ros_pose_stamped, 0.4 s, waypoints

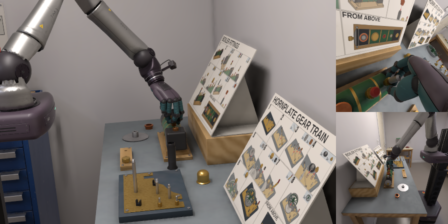R 532 149 114, 0 0 -100, 58 -81 0, 7, tips 10 35 123, 25 63 125, 5 50 119, -10 43 56, -22 41 51. Base. Camera 416 -1392 584, 6 96 -27, 99 -8 -6
pose: {position: {x: 0.5316, y: 0.1490, z: 0.1135}, orientation: {x: 0.953, y: 0.304, z: -0.002, w: 0.002}}
gripper: {position: 0.0072}
thumb: {thumb_x: 0.0104, thumb_y: 0.0346, thumb_z: 0.1232}
index: {index_x: 0.0251, index_y: 0.0634, index_z: 0.1252}
middle: {middle_x: 0.0047, middle_y: 0.0502, middle_z: 0.1193}
ring: {ring_x: -0.0104, ring_y: 0.0426, ring_z: 0.0555}
little: {little_x: -0.0219, little_y: 0.0414, little_z: 0.0506}
base: {forward: 0.0000, left: 0.0000, turn_left: 0.000}

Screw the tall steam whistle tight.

pose: {position: {x: 0.5350, y: 0.1521, z: 0.1136}, orientation: {x: 0.952, y: 0.306, z: 0.000, w: 0.000}}
gripper: {position: 0.0280}
thumb: {thumb_x: 0.0150, thumb_y: 0.0264, thumb_z: 0.1242}
index: {index_x: 0.0242, index_y: 0.0668, index_z: 0.1252}
middle: {middle_x: 0.0069, middle_y: 0.0723, middle_z: 0.1260}
ring: {ring_x: -0.0104, ring_y: 0.0402, ring_z: 0.0634}
little: {little_x: -0.0210, little_y: 0.0391, little_z: 0.0573}
base: {forward: 0.0001, left: 0.0000, turn_left: 0.000}
